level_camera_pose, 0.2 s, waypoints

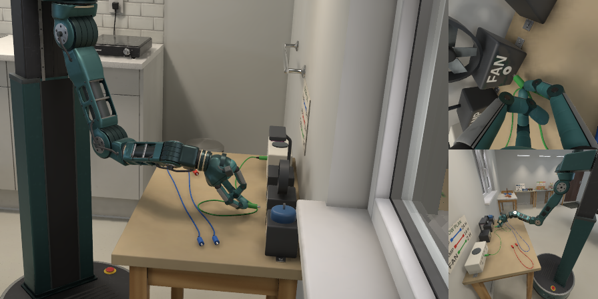R 93 680 1509, 66 74 -7, -74 67 8, 16, tips 0 29 105, 9 5 151, -8 5 151. Base. Camera 1487, 2 33 94, 100 -5 0
R523670627566574493426567508016t500500500i500500500m500500500 B500500500

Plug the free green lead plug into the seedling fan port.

R524670627568573494427568507002i487493493m512493493
